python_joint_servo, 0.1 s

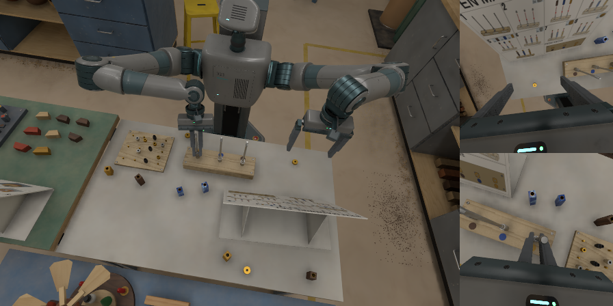R joints 117 33 -94 133 -89 82 89, 494 -89 900, 38 8 -92, 21 -98 0, 14. L joints 139 46 -108 94 -55 106 -132, 524 308 1087, 0 0 -100, 0 -100 0, 128. Torso joints 483. Base. Camera 996 61 1756, -52 -2 -85, -15 99 7
right.servo_j([2.042, 0.580, -1.636, 2.325, -1.558, 1.429, 1.549])
right.gripper.move(0.014)
left.servo_j([2.430, 0.801, -1.878, 1.641, -0.964, 1.858, -2.305])
left.gripper.move(0.128)
torso.move(0.483)
base.move(0.000, 0.000, 0.000)

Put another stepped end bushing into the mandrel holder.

right.servo_j([2.038, 0.579, -1.639, 2.328, -1.564, 1.428, 1.553])
right.gripper.move(0.000)
